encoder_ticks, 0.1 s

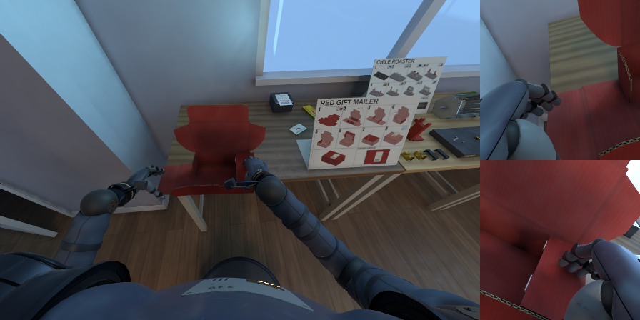R joints 16 13 -48 122 -8 -80 51, 457 14 879, 21 23 -95, 97 9 23, 86, tips 15 -4 124, 21 97 125, 4 98 125, -12 97 122, -27 97 106. L joints -27 29 20 132 33 -59 33, 405 337 860, 26 -31 -91, -92 -36 -14, 90, tips 15 6 125, 21 -99 125, 4 -100 125, -13 -100 122, -28 -99 105. Torso joints 699. Base. Head 5 52. Camera 122 7 1404, 62 5 -79, 9 -100 0
2231,2200,1500,3441,1961,1139,2623,86,15,-4,124,21,97,125,4,98,125,-12,97,122,-27,97,106,1741,2374,2280,3547,2425,1380,2428,90,15,6,125,21,-99,125,4,-100,125,-13,-100,122,-28,-99,105,699,0,0,2048,2105,2639

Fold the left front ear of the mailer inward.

2231,2200,1510,3421,1994,1136,2621,72,15,-4,124,21,97,125,3,86,126,-15,95,123,-27,98,106,1759,2327,2215,3531,2346,1397,2429,91,15,6,125,21,-99,125,4,-99,125,-13,-99,122,-28,-100,105,699,0,0,2048,2105,2638
